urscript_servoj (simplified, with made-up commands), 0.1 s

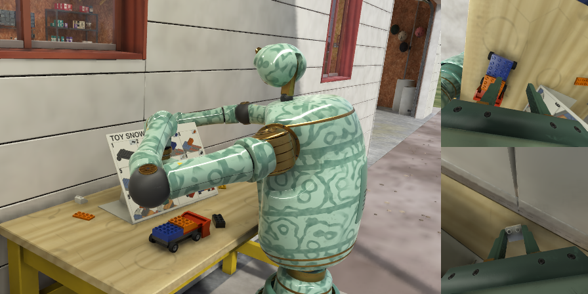R joints 98 44 -98 67 110 -67 16, 684 -322 47, 31 14 -94, 43 -90 1, 31. L joints 85 50 -66 126 134 -132 22, 430 203 138, 2 0 -100, 99 -16 1, 52. Torso joints 216. Base. Camera -70 1230 590, 29 -92 -25, -95 -31 8
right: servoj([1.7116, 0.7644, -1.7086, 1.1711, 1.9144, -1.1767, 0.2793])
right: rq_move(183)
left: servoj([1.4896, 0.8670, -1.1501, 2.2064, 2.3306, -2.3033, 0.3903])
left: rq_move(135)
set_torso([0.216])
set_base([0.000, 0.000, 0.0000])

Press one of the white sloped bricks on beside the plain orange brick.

right: servoj([1.7204, 0.7701, -1.7085, 1.1815, 1.9174, -1.1848, 0.2870])
right: rq_move(213)
left: servoj([1.5092, 0.9826, -1.0931, 2.2100, 2.4228, -2.3408, 0.3157])
set_torso([0.215])
set_base([0.000, 0.000, 0.0003])
